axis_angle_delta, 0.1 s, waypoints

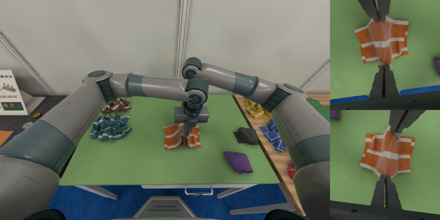R 573 -106 959, 0 0 -100, -1 100 0, 4. L 440 -101 959, 1 0 -100, 1 -100 0, 3. Base. Head 0 48. Camera 135 -1 1467, 67 0 -75, 0 -100 0

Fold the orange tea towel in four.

right position: -0.9 -1.2 4.7; rotation: 0.47 0.40 0.79 0.5; gripper: 0.2
left position: -0.9 -1.4 4.7; rotation: 0.95 -0.24 0.19 0.3; gripper: 0.0
base: 0.0 0.0 0.0
head: 0.2 0.0
